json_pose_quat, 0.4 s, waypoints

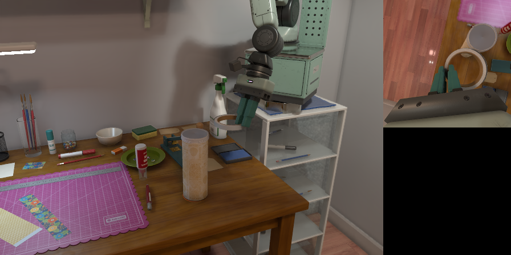R 534 86 251, 40 -8 -91, -21 -98 0, 11. Camera 1295 439 573, -76 -53 -38, -56 83 -1
{"arm": {"position": [0.534, 0.086, 0.251], "rotation": [0.020, 0.972, -0.104, 0.209], "gripper": 0.011}}

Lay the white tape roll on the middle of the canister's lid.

{"arm": {"position": [0.560, 0.050, 0.251], "rotation": [0.021, 0.972, -0.104, 0.209], "gripper": 0.009}}
